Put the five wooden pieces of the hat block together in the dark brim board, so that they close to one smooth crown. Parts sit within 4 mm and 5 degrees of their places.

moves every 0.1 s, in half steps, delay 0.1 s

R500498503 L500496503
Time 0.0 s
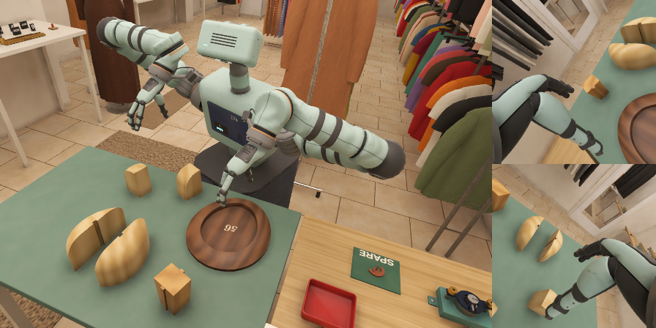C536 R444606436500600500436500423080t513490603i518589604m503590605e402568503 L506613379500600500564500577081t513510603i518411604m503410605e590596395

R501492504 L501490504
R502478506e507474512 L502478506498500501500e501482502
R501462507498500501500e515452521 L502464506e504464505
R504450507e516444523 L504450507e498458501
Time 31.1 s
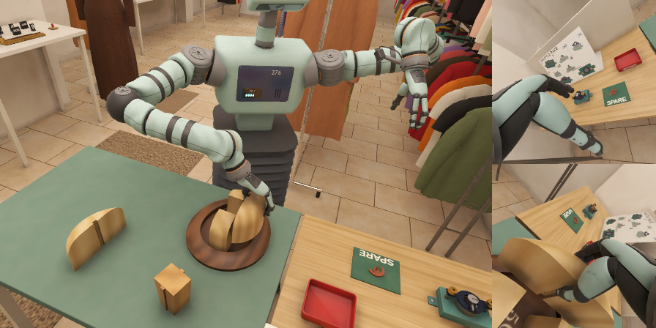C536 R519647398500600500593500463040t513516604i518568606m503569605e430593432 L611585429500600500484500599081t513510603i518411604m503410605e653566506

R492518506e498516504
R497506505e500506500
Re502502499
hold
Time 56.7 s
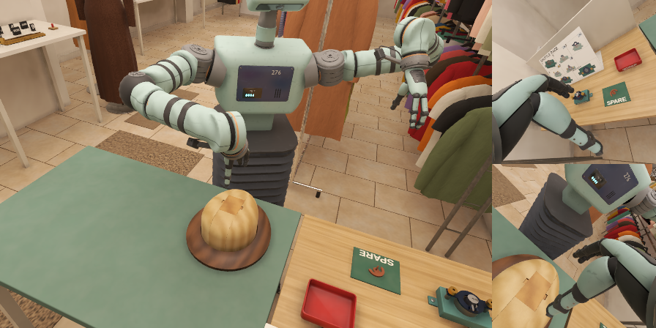C536 R504621405500600500537500593080t512492604i518586605m503586605e442580426 L611584429500600500484500599081t513510603i518411604m503410605e653566506

hold
hold
hold
hold
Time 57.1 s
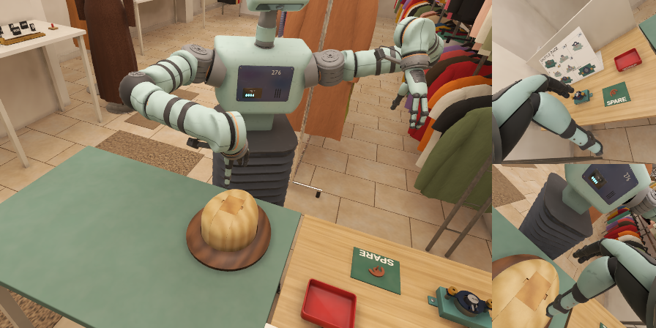C536 R504621405500600500537500593080t512492604i518586605m503586605e442580426 L611584429500600500484500599081t513510603i518411604m503410605e653566506

done
